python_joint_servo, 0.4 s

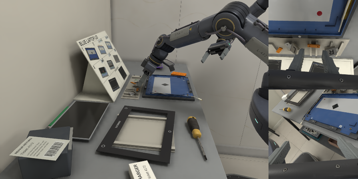R joints 47 9 3 115 42 71 70, 361 -288 139, 35 78 -52, 74 -57 -35, 110. L joints -22 65 6 58 -52 49 57, 687 -23 53, 50 5 -87, -9 100 0, 40. Torso joints 435. Base. Camera 427 888 396, 28 -88 -37, -95 -31 1
right.servo_j([0.825, 0.163, 0.052, 2.016, 0.729, 1.239, 1.220])
right.gripper.move(0.110)
left.servo_j([-0.386, 1.131, 0.112, 1.009, -0.915, 0.854, 0.989])
left.gripper.move(0.040)
torso.move(0.435)
base.move(0.000, 0.000, 0.000)

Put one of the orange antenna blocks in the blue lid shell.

left.servo_j([-0.364, 1.190, 0.110, 0.952, -0.912, 0.830, 0.968])
